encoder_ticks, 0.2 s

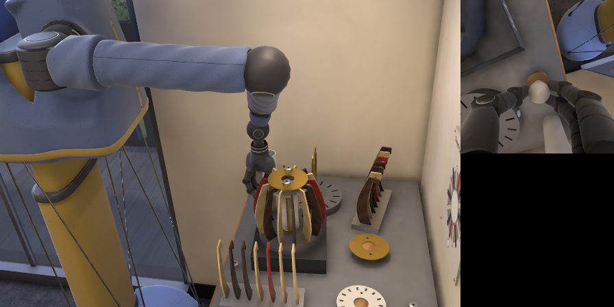R joints 89 6 -126 107 -56 -12 35, 561 76 72, 0 0 -100, -89 45 0, 26, tips 0 -24 175, 15 25 178, -15 23 177. Torso joints 902. Base. Camera 760 -1311 1071, -18 84 -51, 98 16 -10
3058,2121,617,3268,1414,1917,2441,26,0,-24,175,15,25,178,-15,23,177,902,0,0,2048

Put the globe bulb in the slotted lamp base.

3071,2121,618,3279,1413,1924,2450,11,0,0,165,15,4,170,-15,5,171,902,0,0,2048
